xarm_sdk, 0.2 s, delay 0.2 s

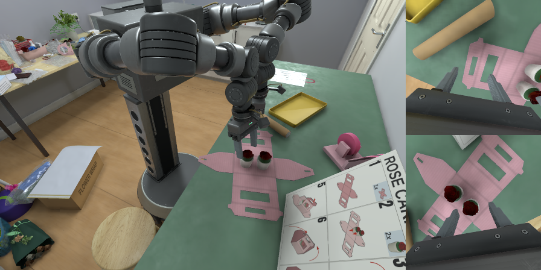R 524 -67 90, 25 -3 -97, -9 -100 1, 68. L 458 111 69, 6 3 -100, 52 -85 1, 68. Base. Camera 726 -519 585, -49 56 -67, 76 65 -2
right.set_servo_cartesian([524.4, -66.7, 90.4, 179.7, -14.5, -5.1])
right.set_gripper_position(526)
left.set_servo_cartesian([458.4, 111.3, 69.3, 179.7, -3.9, 31.5])
left.set_gripper_position(524)
base.move(0.0, 0.0, 0.0)

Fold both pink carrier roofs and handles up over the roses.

right.set_servo_cartesian([579.8, -125.9, 82.5, 179.9, -9.6, 12.2])
left.set_servo_cartesian([461.0, 107.5, 67.2, 179.6, -3.9, 31.5])
base.move(-0.1, 0.0, 0.0)
